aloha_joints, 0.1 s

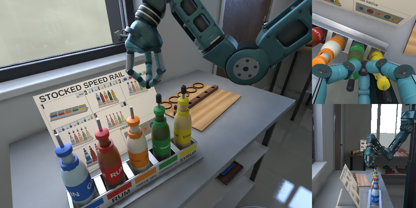R joints -4 34 105 30 -107 149, 540 85 296, -1 0 -100, -61 -79 0, 9, tips 0 -14 151, 10 6 150, -11 6 150. Torso joints 783. Base. Camera 294 481 503, 42 -74 -52, -89 -46 -6
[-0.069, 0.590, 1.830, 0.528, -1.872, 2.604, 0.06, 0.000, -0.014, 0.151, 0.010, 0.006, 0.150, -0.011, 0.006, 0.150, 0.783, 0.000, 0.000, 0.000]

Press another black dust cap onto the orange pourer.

[-0.208, 0.613, 1.848, 0.402, -1.840, 2.753, 0.00, 0.000, -0.001, 0.144, -0.005, -0.002, 0.140, 0.005, -0.002, 0.140, 0.783, 0.000, 0.000, 0.000]
